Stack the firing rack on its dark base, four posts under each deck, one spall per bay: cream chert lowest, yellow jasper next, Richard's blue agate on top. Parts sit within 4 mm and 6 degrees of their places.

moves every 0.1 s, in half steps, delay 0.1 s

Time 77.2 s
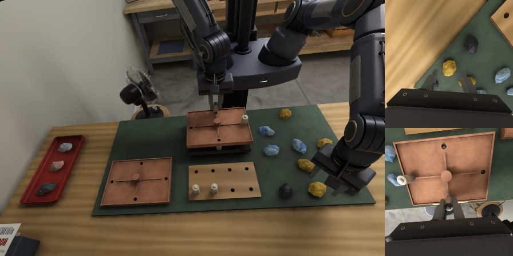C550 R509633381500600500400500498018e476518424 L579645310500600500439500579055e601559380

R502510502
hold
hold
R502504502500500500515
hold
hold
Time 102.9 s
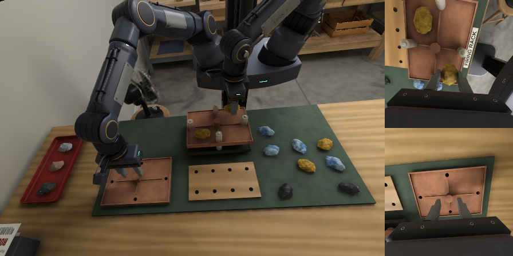C550 R440641322500600500400500498039e457554394 L523631375500600500494500600040e584530403

L504506503
L502500502500500500500
hold
hold
hold
L502516502
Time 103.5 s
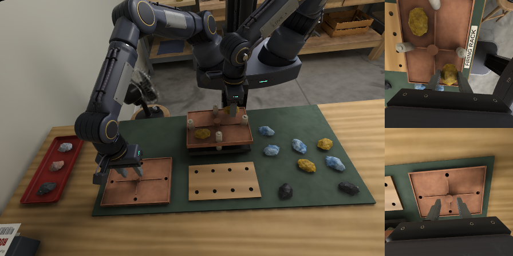C550 R440641322500600500400500498039e457554394 L523633375500600500498500600040e583531402

L502530502
L502530502
L502520500500500500510
L502510500500500500508
hold
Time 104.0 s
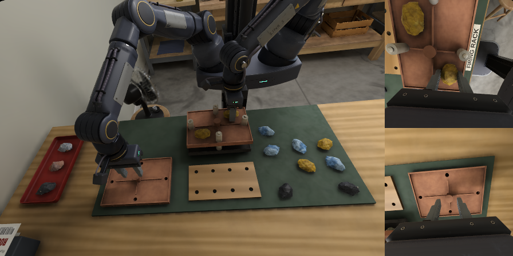C550 R440641322500600500400500498039e457554394 L523639375500600500498500600040e581533400

hold
hold
hold
hold
hold
L504480503
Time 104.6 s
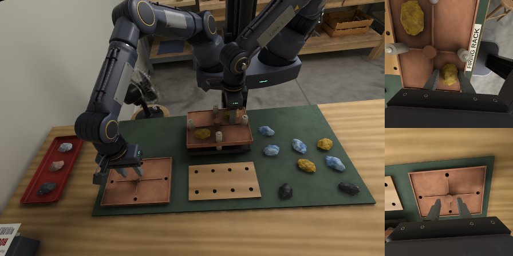C550 R440641322500600500400500498039e457554394 L523639375500600500498500600048e581534400

L504460503500500500507
L510438500
L521426496
L545426486500492500500
L569436478500484500500
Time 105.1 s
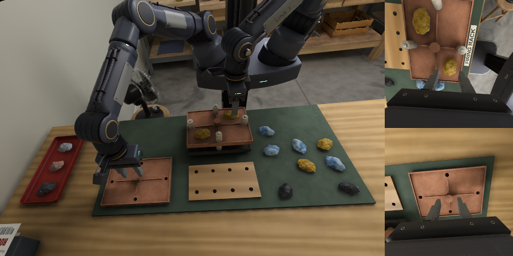C550 R440641322500600500400500498039e457554394 L525627375500600500498500600048e586529404

L584460475500480500500
L595482471500478500500
L595502469500476500500
L597514469500476500500e553502502
L593524471500478500500
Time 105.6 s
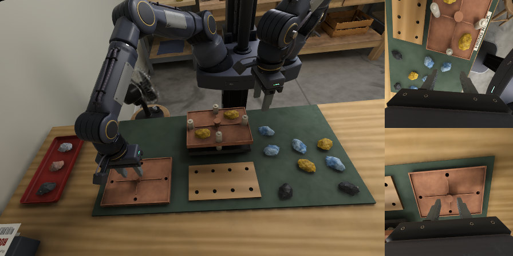C550 R440641322500600500400500498039e457554393 L547618367500600500480500598055e602523410

L595530471500476500500
L591532472500478500500
L591536472500478498493
L591540472500476498500
L587544472500476500500
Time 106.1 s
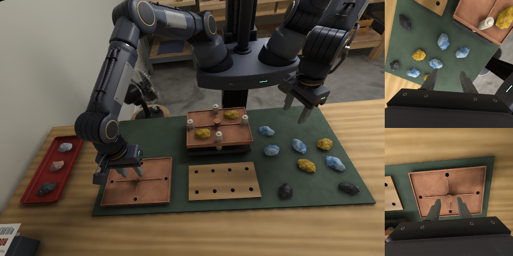C550 R440641322500600500400500498039e457554394 L572627358500600500459500591055e613525409

L586548474498478500500
L582548475498478500500
L573544477500476500500
L558540482500478500500
L539532489498480500500
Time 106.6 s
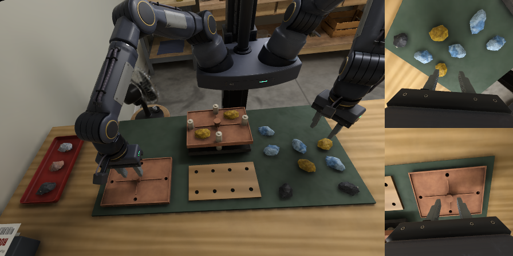C550 R440641322500600500400500498039e457554394 L594640351500600500440500580048e620530405

L523520494498484500507
L513510498500490500500
L504504501
L502500502
L502498502
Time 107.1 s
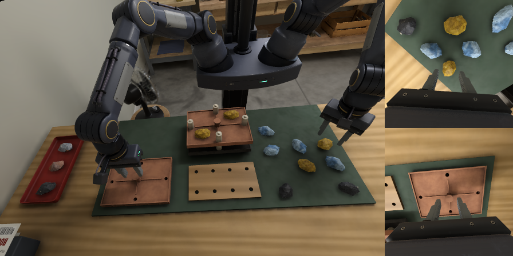C550 R440641322500600500400500498039e457554394 L600645348500600500431500572055e621533402

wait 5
L500500502
hold
hold
hold
L501530504
L501556506500502500500
L501554504
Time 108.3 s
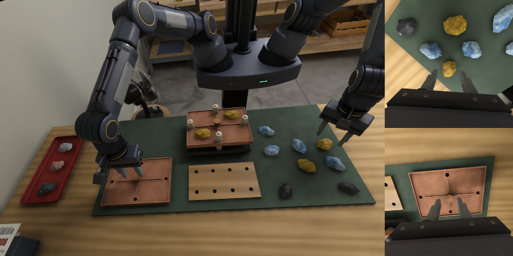C550 R440641322500600500400500498039e457554394 L600647349500600500431500572055e621534401

L500534502498500500460
L500516502498500500460
L500502502500500500460
hold
L502498500500500500460
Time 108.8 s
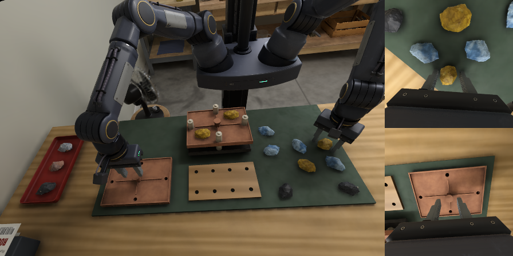C550 R440641322500600500400500498039e457554394 L600656349500600500431500573045e620538397

L502498502500502500490
L502498502500500500490
L500498502500500500490
hold
hold
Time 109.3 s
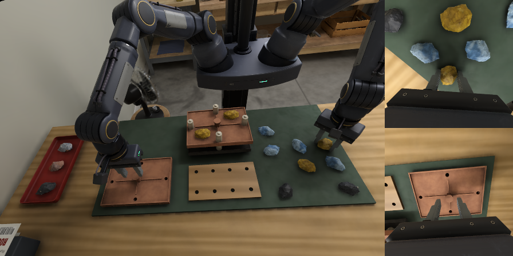C550 R440641322500600500400500498039e457554394 L600656349500600500432500573040e620538397

hold
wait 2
L497480504
L487462504500498500500
L462444505500486500500
L440436505500470500500
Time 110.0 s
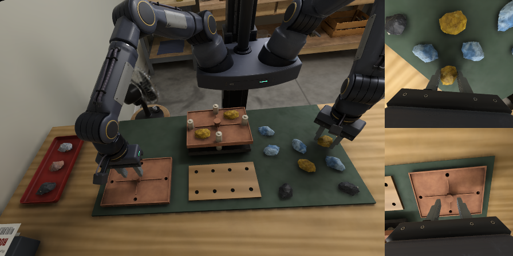C550 R440641322500600500400500498039e457554394 L598651349500600500430500572040e620536398

L421430508500452500500
L413430508500436500500
L409432509500422500500
L407434509500410500500
L405438509498404502500
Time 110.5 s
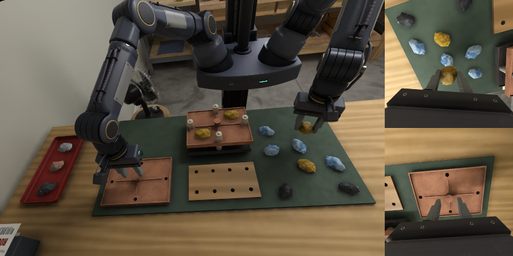C550 R440641322500600500400500498039e457554394 L575633351500600500403500524040e607527405

L404444510498404502500
L400448510500404500500
L399454509500404500500
L397464509500406500500
L397476509500406502500
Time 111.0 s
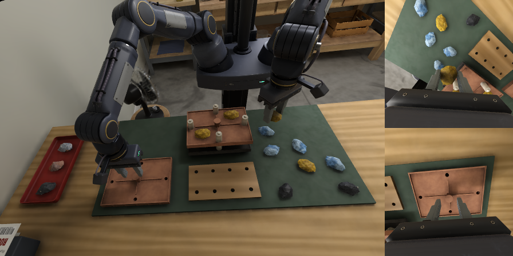C550 R440641322500600500400500498039e457554394 L548619354501600500421500438040e587523412

L399504509500410502500
L407532509500414500500
L435558508498428500500
L464568505498442502500
L487554502500460502500
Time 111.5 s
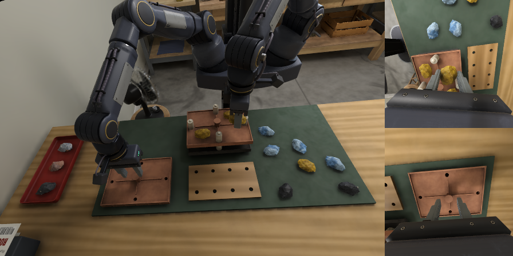C550 R440641322500600500400500498039e457554394 L524626356501600500485500401040e564529413

L498534502500476502500
L502516502498490500500
L504506503
L502500502500500500500
hold
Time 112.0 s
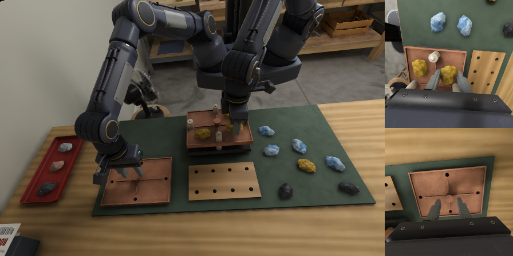C550 R440641322500600500400500498039e457554394 L523633356501600500501500400040e560533412

hold
L501498504
hold
L502498502
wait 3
L504498501
hold
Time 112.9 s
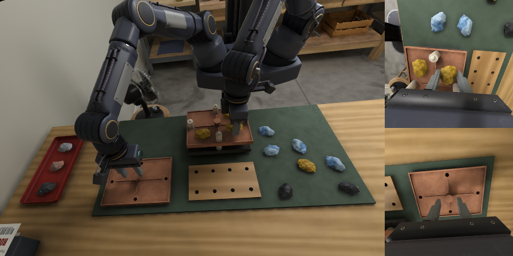C550 R440641322500600500400500498039e457554394 L523633356500600500501500400040e560533412

hold
hold
L502514502
L502530502
L502530502
L502520502500498502510
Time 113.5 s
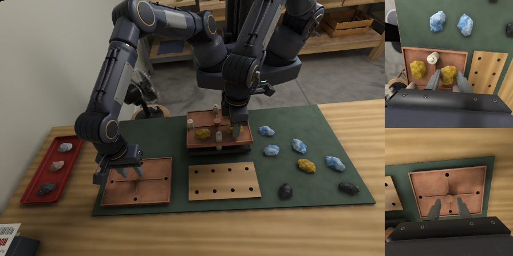C550 R440641322500600500400500498039e457554394 L523636356500600500501500400040e559535411

L502508502500498502508
L504502503500500500500
hold
hold
L502498502
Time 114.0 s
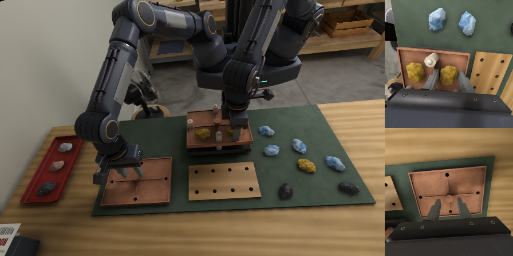C550 R440641322500600500400500498039e457554394 L523639356500600500502500400048e558536410

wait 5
L502480502
L504458501500500500507
L511434498
L520420494500502500500
L544422484500510500500
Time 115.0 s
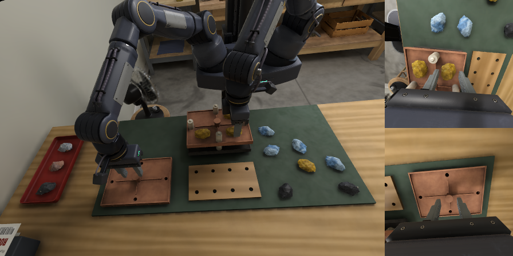C550 R440641322500600500400500498039e457554394 L524631355500600500502500400055e561532413

L566438472500518500500
L584470463500522500500
L595498459500524500500
L593524461500524500500
L593538461500526500500
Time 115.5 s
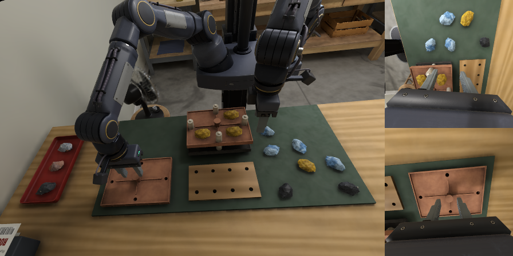C550 R440641322500600500400500498039e457554394 L542619347500600500486500401055e574527411

L587546461500526500500
L584550463500524500493
L582556465498524500500
L578560466498526500500
L568558472500526500500
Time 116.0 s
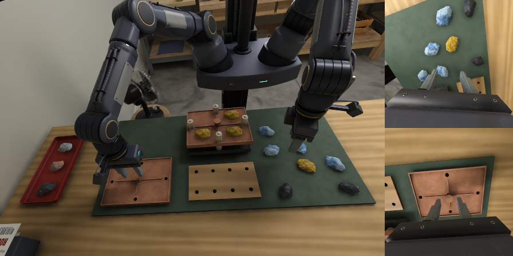C550 R440641322500600500400500498039e457554394 L565632336500600500463500407054e585532400

L557550478500524500500
L537536485498522500500
L524524492498518500507
L511512498500510500500
L504504501
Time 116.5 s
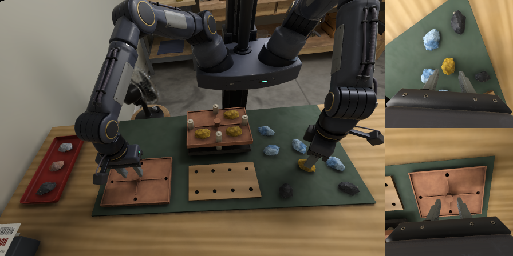C550 R440641322500600500400500498039e457554394 L578644330500600500444500417048e592540392

L502500502
hold
hold
hold
R501530504 L501530504500496500500
R501558506500500500461 L501558504500494500500
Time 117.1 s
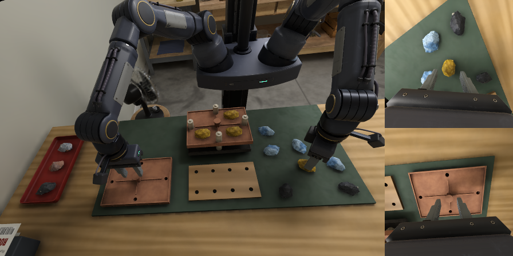C550 R440641322500600500400500498039e457554394 L578645330500600500443500418055e592540392

R501554504 L501558504
R502528502 L502534502498498502460
L503512505498500502460
L502500502500500500460
R501500504 L500496500500500500460
